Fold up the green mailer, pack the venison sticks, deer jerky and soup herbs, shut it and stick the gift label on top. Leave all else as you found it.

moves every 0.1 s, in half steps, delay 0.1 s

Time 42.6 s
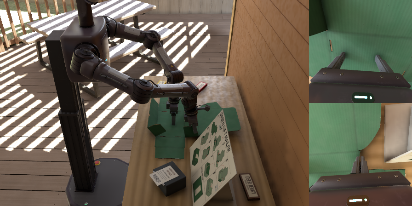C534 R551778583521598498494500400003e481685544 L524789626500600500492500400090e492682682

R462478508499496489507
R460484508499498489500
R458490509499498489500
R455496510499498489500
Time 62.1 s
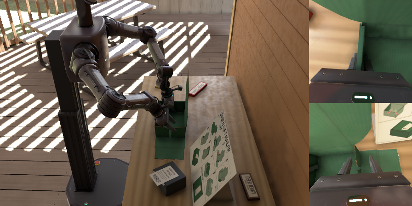C534 R522765576559580511494517402050e450675505 L527787647534594508491511401017e487684705

R468494426520494530500
R473498430515494531500
R477504437510494532500
R487510444503494534500
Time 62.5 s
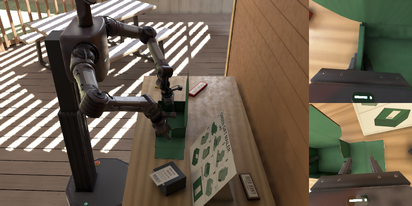C534 R515764559540588525493530405050e437668498 L527787647534594508491511401017e487684706

R490518450497492534500
R495520454494490532500e550498518
R496524455490492531500e556500524
R496532452482494524500e555502525
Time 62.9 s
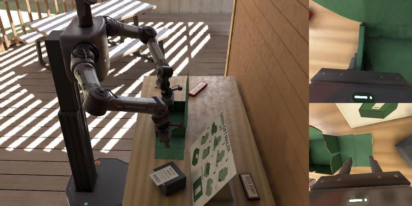C534 R512767548515595526491528404050e442667499 L527787647534594508491511401017e487684706

R494542448475498518500
R495550444468500510500
R494552445468500504500
R496534465479498500500
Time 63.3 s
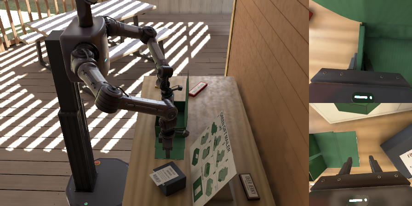C534 R511776536501600509491509401050e452669504 L527787647534594508491511401017e487684706

R499510489492500501500
hold
hold
R502500501
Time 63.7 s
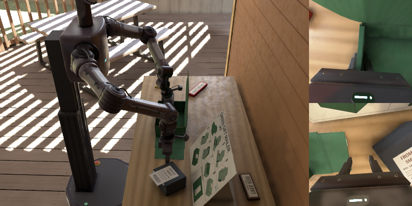C534 R511780532500600500491500400050e454670506 L527787647534594508491511401017e487684706

hold
R502516501 L498520499503500497490
R504544501
R504556501
R502542501
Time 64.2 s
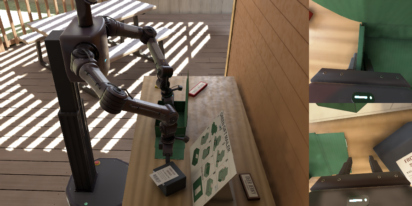C534 R511785532500600500491500400050e456673507 L527787647534594507491511401016e487684706

R500522506 L497520513511500496494
R500508513 L497520513514500496494
R499506517 L497520513514500496494
R500506521500498500500
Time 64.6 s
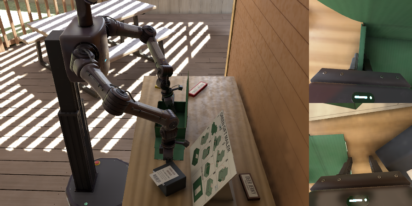C534 R512790532500600500490500400049e457675509 L527787646533594502490506401012e487684707

R501498524
R500490521
R501478524e501488498
R501468524e504482498
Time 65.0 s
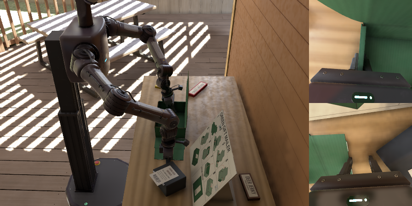C534 R512789533500600498491498400048e458675509 L527787646533594501490505401011e486684709

R502464528507498498500
R501464530511498499500
R501468533518498500500
R502472535528498498500
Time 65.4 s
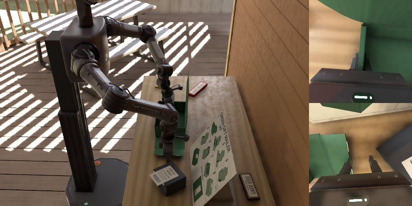C534 R512782535501600500490500400048e456671507 L527787646533594501490505401011e486684709

R502476541537498497500
R502482544539498497500
R503494547539498497500
R502504544537498497500
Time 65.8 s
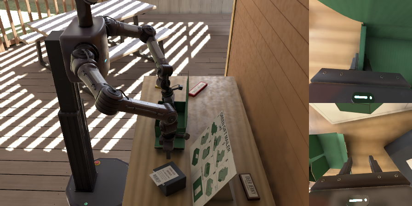C534 R512777541503597523491523403049e451670504 L527787646533594501490504401011e486684709

R502508538528498498500
R501516530514500499500
R501520527
R501522524
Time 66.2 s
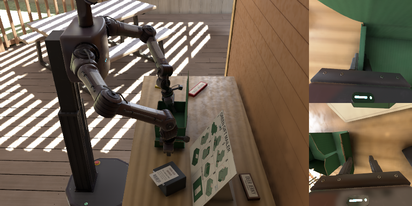C534 R513779548504591542492542410050e450674504 L527787646533594501490504401011e486684709

R500510521506500500500
R500492521514500499500
R502482523518500497508
R503480521518502494500
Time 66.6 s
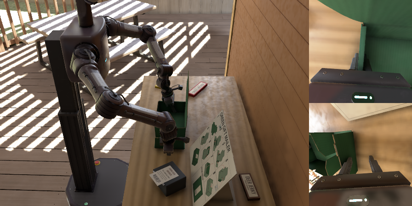C534 R513781553504588547492547412050e450676504 L527787646533594501490504401011e486684709

R505480522519504493500
R506480524518504491500
R510478532521504491519
R511474549526508491500e485504496
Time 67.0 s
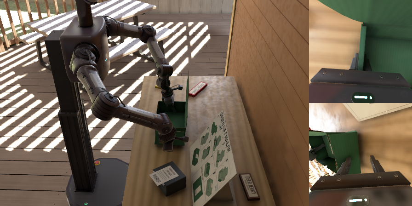C534 R514776557510581559493559420057e446676503 L527787646533594501490504401011e486684709

R514476564526510488500e487508497
R513482571520512485500e490514499
R515486570506514487494
R514488567492514488500
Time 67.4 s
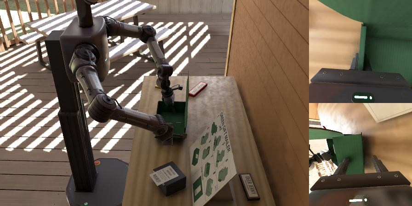C534 R517772570521568571494573432070e443678502 L527787646533594501490504401011e486684709

R514492561481512489487
R513498553472512490500
R512498544466510490486
R510498537464508493500
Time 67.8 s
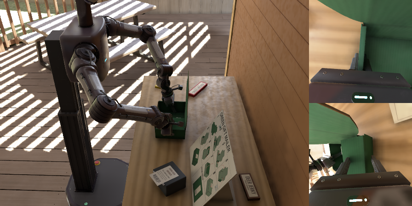C534 R520770583533573559494565424057e445679503 L527787646533594501490504401011e486684708

R507502529461504496500
R503510518462502499500
R503518515465500502500
R503526513466500503500e561508549
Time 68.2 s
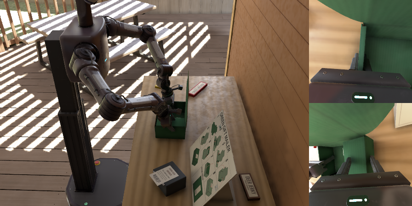C534 R521770588538586535492540409056e454681508 L527787646533594501490504401011e486684709

R501532511468498504497
R501534508469498506500
R500536506471500504490
R499532502473500504500
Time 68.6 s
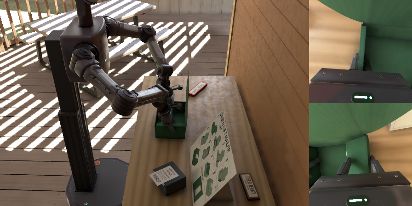C534 R522775589536593510491514401057e466682519 L527787646533594501490504401011e486684708

R496530505485498503490
R497530500496498502500
R494524500502498501490
R495520496503500503485
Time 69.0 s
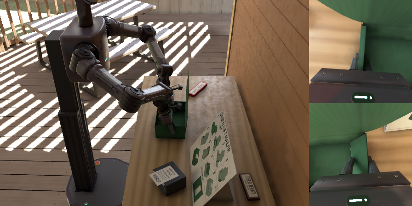C534 R522780587535594496491499400039e471685526 L527787646533594501490504401011e486684709

R494516495503500503490
R495518493503498503490
R495516493500498503490
R494512498500500503490
